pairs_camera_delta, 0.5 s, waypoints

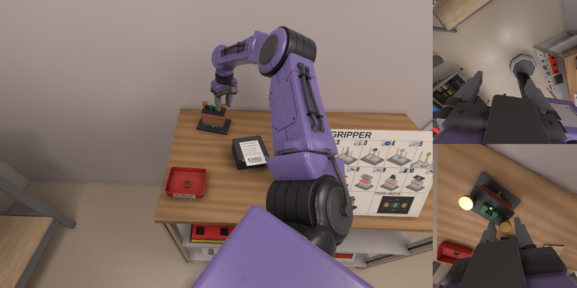R 30 -167 848, 0 65 76, 85 -40 34, 42. L -544 241 5, 0 65 76, 64 -58 50, 94. Base. Head -50 49. Camera 669, 0 -65 -76

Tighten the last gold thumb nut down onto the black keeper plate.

R: position x=+0 y=-1 z=+1 rotation rx=-0.1 ry=-42.7 rz=-50.0 grip=-26 | L: position x=-1 y=+1 z=+0 | base forward=+0 left=+0 turn_left=+0.0 | head pan=+0.1 tilt=+0.0
